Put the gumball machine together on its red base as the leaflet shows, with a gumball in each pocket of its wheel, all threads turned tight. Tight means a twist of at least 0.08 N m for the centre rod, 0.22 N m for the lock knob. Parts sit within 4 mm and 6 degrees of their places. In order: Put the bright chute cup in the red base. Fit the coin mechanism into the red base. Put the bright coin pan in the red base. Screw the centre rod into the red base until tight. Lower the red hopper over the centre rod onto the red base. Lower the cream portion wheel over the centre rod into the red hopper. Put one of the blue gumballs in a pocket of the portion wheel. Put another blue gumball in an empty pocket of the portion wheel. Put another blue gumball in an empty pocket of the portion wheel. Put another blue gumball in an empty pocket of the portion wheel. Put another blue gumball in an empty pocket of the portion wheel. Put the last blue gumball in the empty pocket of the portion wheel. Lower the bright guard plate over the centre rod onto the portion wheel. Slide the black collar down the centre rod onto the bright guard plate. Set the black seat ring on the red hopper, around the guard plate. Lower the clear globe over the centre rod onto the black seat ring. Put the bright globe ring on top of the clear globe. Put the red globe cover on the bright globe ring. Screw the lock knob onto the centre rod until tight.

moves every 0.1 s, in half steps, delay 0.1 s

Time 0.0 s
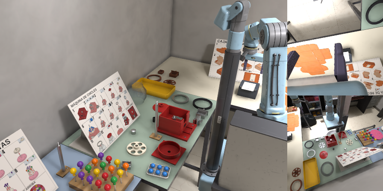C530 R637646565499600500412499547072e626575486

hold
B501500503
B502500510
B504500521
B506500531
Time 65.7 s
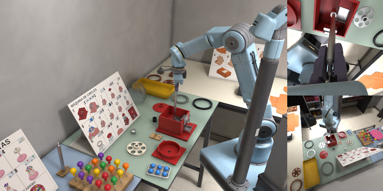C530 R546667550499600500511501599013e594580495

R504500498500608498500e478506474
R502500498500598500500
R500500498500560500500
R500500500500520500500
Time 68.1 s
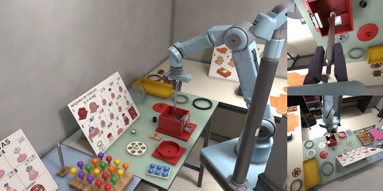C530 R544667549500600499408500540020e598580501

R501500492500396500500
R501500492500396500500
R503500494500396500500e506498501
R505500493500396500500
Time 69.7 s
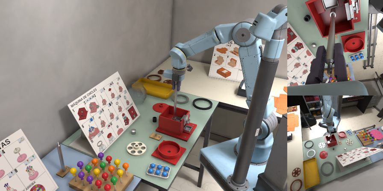C530 R547667548500600500587500450014e607578508

R500500502500504500500
R498500500500534500500
R498500500500574500500
R496500498502596500500
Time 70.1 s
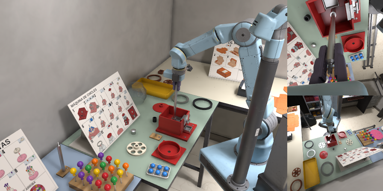C530 R547667548500600500582500443013e606578508

R496500498502602500500
R496500500500600500500
R494500501500602498500
R494500501500602498500e485502487
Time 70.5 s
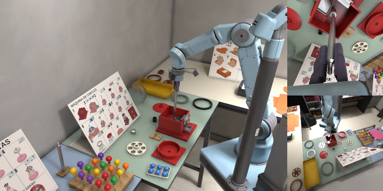C530 R546667547500600500521500402013e605578506

R496500502500602498500
R496500502500602498500
R496500504500604498500
R496500504500604498500
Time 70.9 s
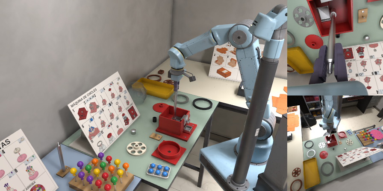C530 R545667547500600499446499416013e602579504

R498500504500604498500
R498500504500604500500
R498500504500604500500
R501500506500604500500
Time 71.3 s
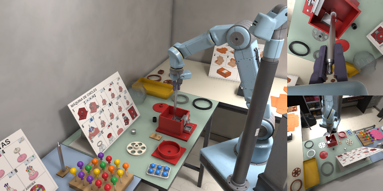C530 R544667548500600499402499480013e600579502

R500500504500604500500
R502500504500604500500
R502500504500606500500e484504483
R502500504500610500500
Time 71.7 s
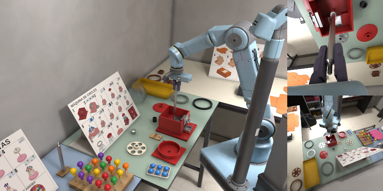C530 R545667550499600499417500556013e598579500

R504500502500608500500
R504500502500608500500
R504500502500606500500
R502500500500596500500
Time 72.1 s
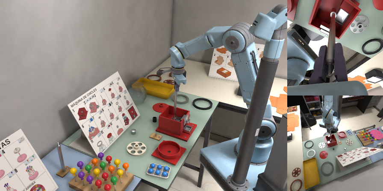C530 R546667550499600500485500599013e595580497

R502500500500580500500
R502500500500574500500
R502500500500572500500
R500500498500574500500
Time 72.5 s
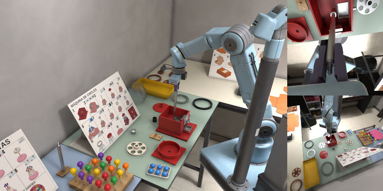C530 R547667550499600500549501587013e593581493

R500500498500570500500
R502500498500544500500
R500500498500518500500
hold
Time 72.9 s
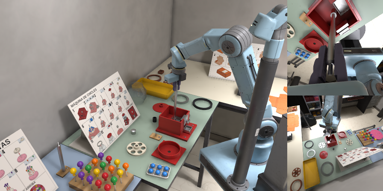C530 R547667550499600500583501556013e590581490

hold
R500500500500500500510
R500500500500500500509
hold
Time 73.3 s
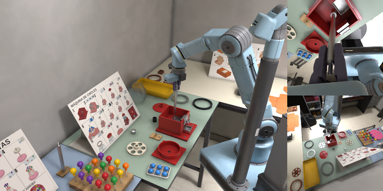C530 R547667550499600500584501555016e590581490

hold
hold
hold
R502488500
R504472502
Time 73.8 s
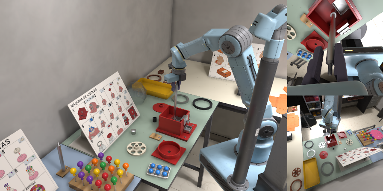C530 R547667550499600500584501555022e590581490

R502448502
R504430500500498500497
R517432492504484502500
R535444485507468505500
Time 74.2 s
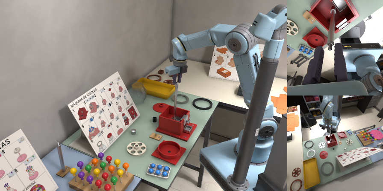C530 R548655550499600500582501557019e596579490

R546462472509456507500
R545480460509448509500
R528504449507446509500
R509524445507446511500
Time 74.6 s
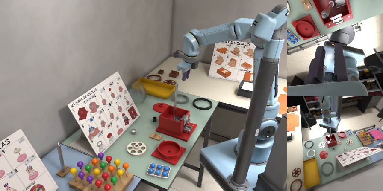C530 R557648542491599505557501582019e619573490

R489540447505446512500
R480548450503446512500
R470552456503446514500
R468552461501446514500
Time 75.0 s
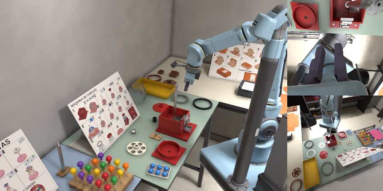C530 R554657531480598504519500598019e628572491

R467552463499448514500
R465552465497448512500
R467550465497448512500
R467550465497448514500e444510507
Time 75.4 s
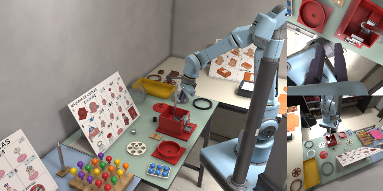C530 R547669523471595493479501598019e618573489

R467552463495446514500e444512523
R467554463491444513500e436518528
R466554461491444511500
R468552459491444511500
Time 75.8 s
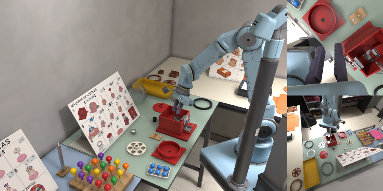C530 R540680514468592476442501581019e605576492

R470552460489446511500
R468554461489446509500
R469552463489444507500
R473552462487444507500
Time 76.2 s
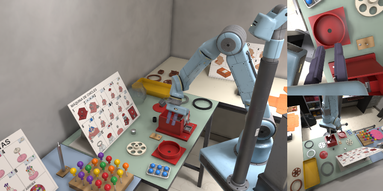C530 R533692506475587457414500551019e589583498

R473552462486446505500
R473552462486446503500
R473552462486446503500
R475552464486446501500
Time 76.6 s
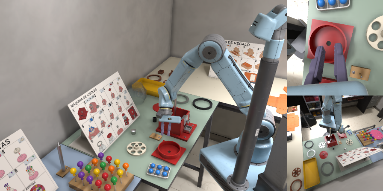C530 R526703497494581442401500510019e573594505

R477546468488452499500
R480538474490462499500
R489524485494476501500
hold
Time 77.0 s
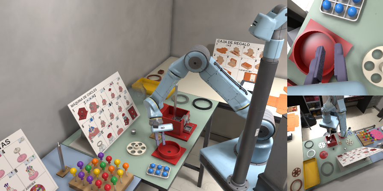C530 R522713491515576436403500477019e560607509

hold
hold
R500516500
R500532500
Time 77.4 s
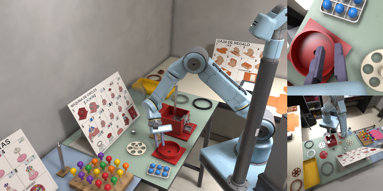C530 R522713491515576436403499476019e559609509

R500540498e478524498
R502538498502500500500
R504528500
R504518502
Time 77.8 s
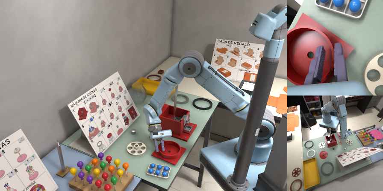C530 R522722490516576437403500475019e554613509

R502508502
hold
hold
R500500500500500500481
hold
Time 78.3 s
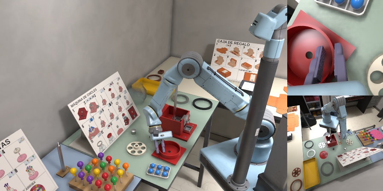C530 R522723491515576437403500476019e554615510

hold
hold
hold
hold
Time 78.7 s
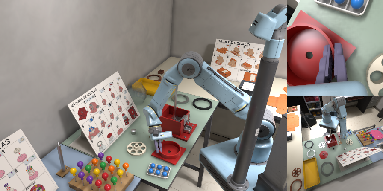C530 R522723491515576437403499476005e554615510

hold
hold
R500488500
R500476500
R502470500
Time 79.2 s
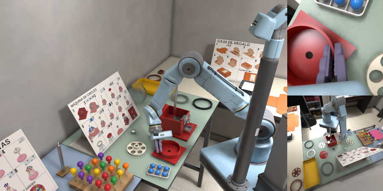C530 R522722491515576437403499476005e554614510

R500472500
R500484500
R500494500
hold
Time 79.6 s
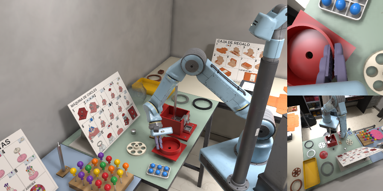C530 R522717491515576437403499476005e557610509

hold
R502480504500492498500
R505458506500482498500
R509434509500472500500
R513414513500464500500
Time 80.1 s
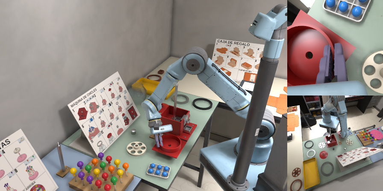C530 R523713491520576438405500469005e558608508

R514398517500456500500
R514388519500450498500
R514386519500450498500
R516384521500450500500
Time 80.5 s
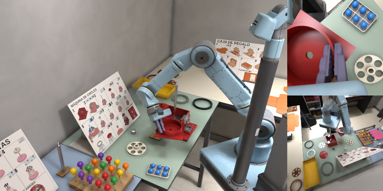C530 R526691495538576448419500441005e566600506

R516386521500450500500
R514384523498448498500
R516388527498450498500
R521392534500450498500
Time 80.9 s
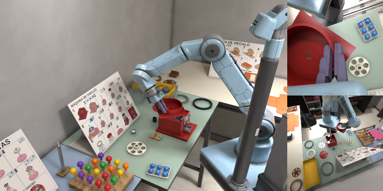C530 R529666500555577466448500415005e574593505

R532400549500448498500
R540416565500450498500
R552452584500450500500
R559488595500450500500
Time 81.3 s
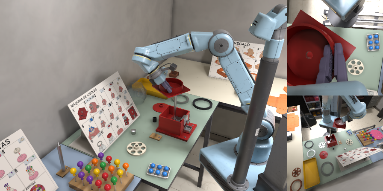C530 R536644510563576489483500402005e582588505

R559508595500452498500
R552518584500458498500
R540520565500466500500
R526516544500476500500
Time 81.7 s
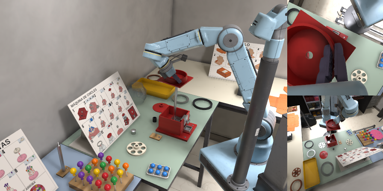C530 R548645530564576511517499402005e591583507

R512508521502488500500
hold
hold
R500510502
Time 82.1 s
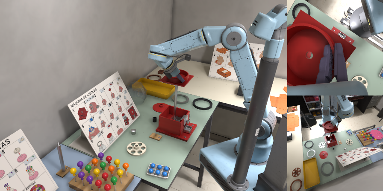C530 R552647536562576518528500404005e594582507

R502520504500500502500
R500524504
R500526502
R500528500
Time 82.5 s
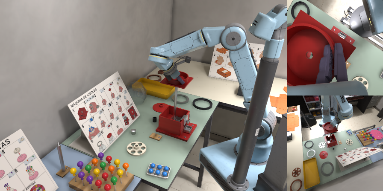C530 R552650536562577518528500404005e594583508

R500530500502500500500
R500534500
R500544500
R499566506
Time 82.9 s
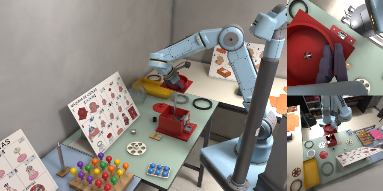C530 R552657536562576519528501404006e592584509

R499586510
R501594508
R500580502
R500584502
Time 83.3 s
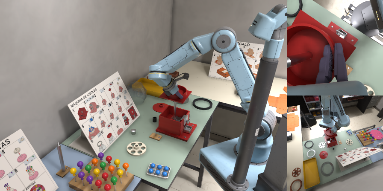C530 R552673536562576519528501404005e586588514

R500582502
R500574502
R500564502
R500546502
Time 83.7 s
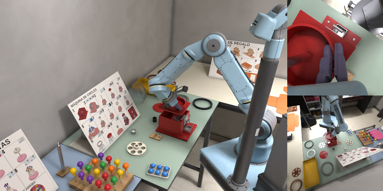C530 R552691536562576518528500404005e578595520

R500530502
R500522502
R500518502
R500510502
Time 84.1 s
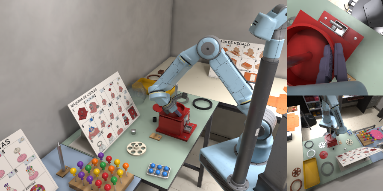C530 R552699536562577518528500404005e574599522

R500504502
hold
hold
R500500502500500500510
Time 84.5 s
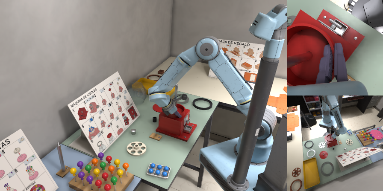C530 R552700536562577518528500404005e573600523

hold
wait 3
R500500500
R500500498
hold
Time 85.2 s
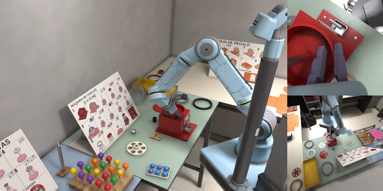C530 R552700536562577518528500404016e573600523

hold
hold
R490486497
R475470490500500500521
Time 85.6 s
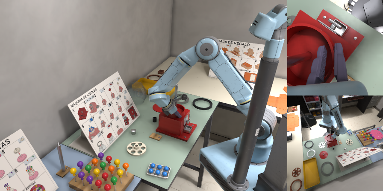C530 R551700536562577518528500404016e573600522

R456454478500502500500
R439446467500506500500
R421448451500508500500
R408454440500512500500
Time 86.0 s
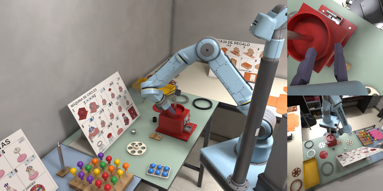C530 R540689530562577516525500403037e572599518

R400468432500512500500
R400488430500512500500
R402518430500514498500
R408548438500514498500
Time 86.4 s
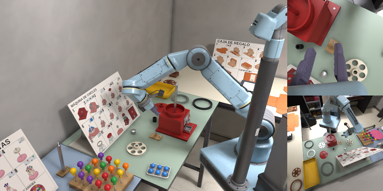C530 R519684515563577511516500401037e561606511

R421576445500512500500
R434592452500512500500
R444600461500512500500
R455596470500512500500
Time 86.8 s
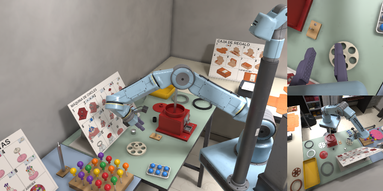C530 R502700504565576505507500400037e545626505

R468576479498510502500
R479554486500506502500
R492526495
R498510498500502500500
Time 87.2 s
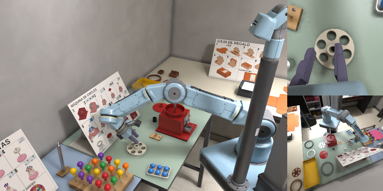C530 R496714500564576501501500400037e537642502

hold
hold
R500514498
R500528498
